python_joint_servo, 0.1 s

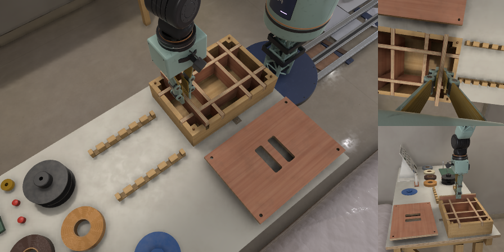R joints -14 41 108 0 32 -77, 752 176 926, 0 0 -100, 100 0 0, 11. Torso joints 147. Camera 997 595 1659, -24 -39 -89, -81 59 -4
arm.servo_j([-0.238, 0.708, 1.877, 0.002, 0.558, -1.336])
arm.gripper.move(0.011)
torso.move(0.147)

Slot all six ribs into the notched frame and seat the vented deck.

arm.servo_j([-0.238, 0.715, 1.879, 0.002, 0.548, -1.336])
arm.gripper.move(0.000)
